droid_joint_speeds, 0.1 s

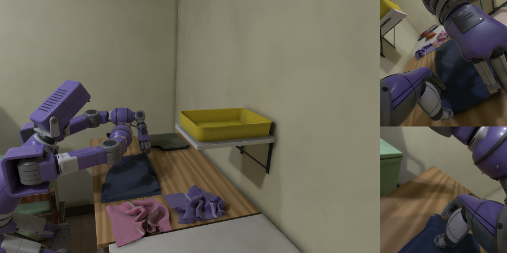R joints 132 -10 -87 67 97 -57 -10, 501 269 46, 0 1 -100, 9 100 1, 50, tips 15 15 124, 21 79 125, 4 79 125, -12 80 122. L joints 139 45 -103 54 135 -81 -80, 632 275 45, 0 0 -100, -9 100 0, 50, tips 15 -14 124, 21 -79 125, 4 -80 125, -13 -79 122. Torso joints 202. Base. Camera 323 -1336 731, 34 89 -30, 94 -35 4

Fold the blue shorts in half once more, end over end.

[0.00, 0.01, 0.00, 0.02, -0.01, 0.00, 0.01, 0.48, 0.000, 0.000, 0.000, 0.000, 0.000, 0.000, 0.000, 0.000, 0.000, 0.000, 0.000, 0.000, 0.00, 0.01, 0.02, 0.02, -0.02, 0.01, 0.02, 0.48, 0.000, 0.000, 0.000, 0.000, 0.000, 0.000, 0.000, 0.000, 0.000, 0.000, 0.000, 0.000, 0.001, 0.000, 0.000, 0.00]
